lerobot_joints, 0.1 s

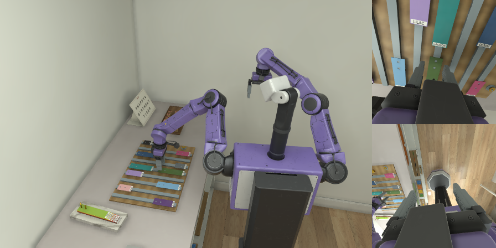R joints 146 -11 47 44 30 -132 89, 489 28 1268, 0 0 -100, 0 -100 0, 94. L joints 131 -2 -58 120 74 -58 6, 308 525 912, -1 1 -100, 99 -12 -1, 47. Torso joints 729. Base. Camera -972 280 1998, 84 7 -54, 9 -100 1
{"right_j1.pos": 146.4, "right_j2.pos": -10.9, "right_j3.pos": 46.6, "right_j4.pos": 43.7, "right_j5.pos": 30.4, "right_j6.pos": -131.7, "right_j7.pos": 88.7, "right_grip.pos": 100, "left_j1.pos": 131.4, "left_j2.pos": -2.5, "left_j3.pos": -58.3, "left_j4.pos": 119.5, "left_j5.pos": 73.9, "left_j6.pos": -57.7, "left_j7.pos": 5.8, "left_grip.pos": 50, "t1.pos": 728.9, "forward.pos": 0.0, "left.pos": 0.0, "turn_left.pos": 0.0}

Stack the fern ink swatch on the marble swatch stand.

{"right_j1.pos": 146.6, "right_j2.pos": -10.7, "right_j3.pos": 46.6, "right_j4.pos": 44.3, "right_j5.pos": 30.1, "right_j6.pos": -131.2, "right_j7.pos": 88.4, "right_grip.pos": 100, "left_j1.pos": 130.2, "left_j2.pos": -1.6, "left_j3.pos": -56.1, "left_j4.pos": 119.5, "left_j5.pos": 75.6, "left_j6.pos": -55.3, "left_j7.pos": 4.3, "left_grip.pos": 50, "t1.pos": 729.8, "forward.pos": 0.0, "left.pos": 0.0, "turn_left.pos": 0.0}
